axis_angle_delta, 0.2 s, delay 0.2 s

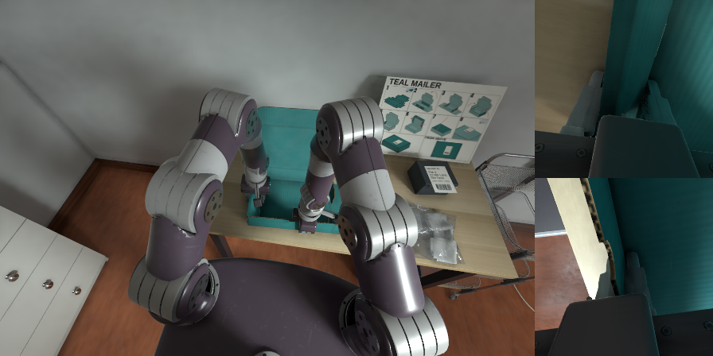R 331 -60 758, -4 0 -100, 100 7 -4, 8. L 420 125 758, -1 5 -100, 7 -100 -5, 42. Base. Camera 12 12 1534, 54 9 -84, 17 -99 0

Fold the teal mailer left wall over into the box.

right position: -0.2 -0.1 -0.1; rotation: -0.26 0.96 -0.04 0.6; gripper: 0.7
left position: 0.1 0.5 0.2; rotation: 0.95 0.18 0.24 1.4; gripper: 2.6
base: 0.0 0.0 0.0
